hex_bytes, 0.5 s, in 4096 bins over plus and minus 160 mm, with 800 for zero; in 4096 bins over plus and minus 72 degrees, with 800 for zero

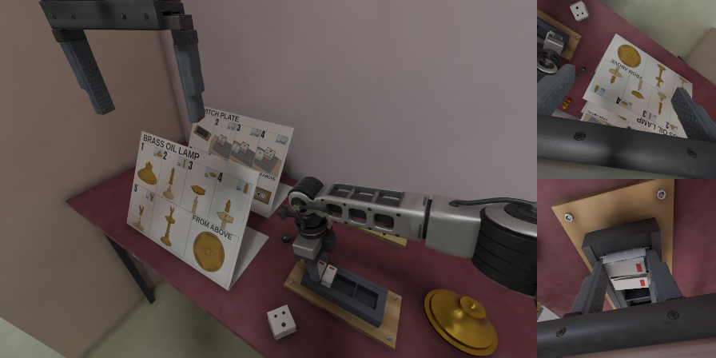R 122 488 306, 22 97 -14, 52 0 85, 44. L -139 83 255, 0 100 0, -98 0 21, 110. Base. Head 12 36. Camera 544, 0 59 81, 100 0 0

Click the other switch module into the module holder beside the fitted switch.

80480A7FE8007FC7F27BF800800800800800800000800800800800800
